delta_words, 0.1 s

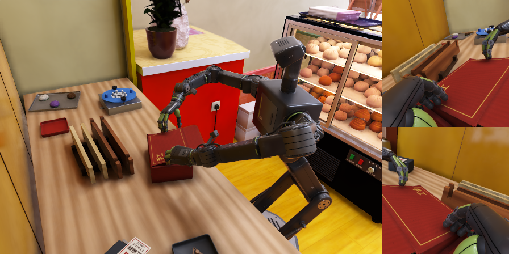R -70 711 1138, 12 86 -49, -72 -26 -64, 70, tips 15 4 124, 21 89 125, 4 90 125, -13 89 122, -27 89 109. L -22 711 892, -7 86 50, 91 26 -32, 69, tips 15 -5 125, 21 -89 125, 4 -90 126, -12 -90 122, -27 -88 110. Base. Camera 820, 1 52 85, 100 -3 0

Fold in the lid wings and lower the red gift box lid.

R down 1 tipaway 0 close 4t500502500i500497500m500494500r500497500l500499500 L left 1 tipaway 0 close 2t500498500i500502500m500503499r500502500l500499499 B500500500
